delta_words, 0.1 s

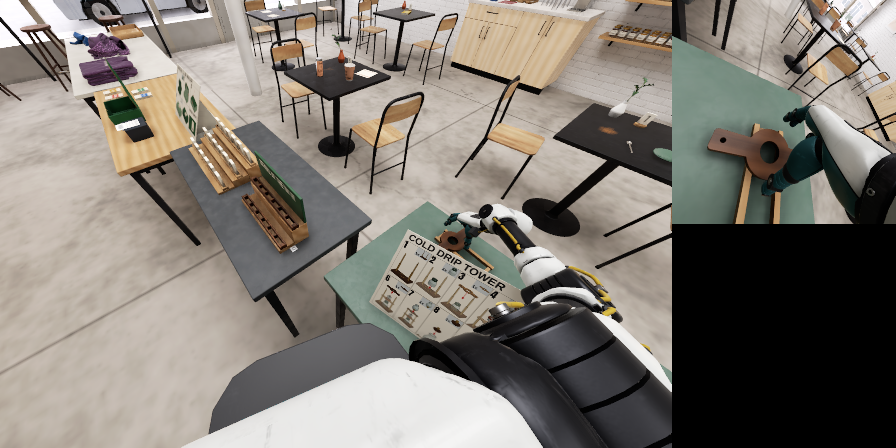R 467 713 497, 0 100 1, -30 -1 95, 96, tips 15 -12 123, 24 106 124, 6 106 125, -10 40 66, -21 39 59. Base. Camera 781, 0 79 61, 100 0 0

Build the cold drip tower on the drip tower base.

R right 1 down 6 tipaway 0m500500500r500500500l500500500 B500500500
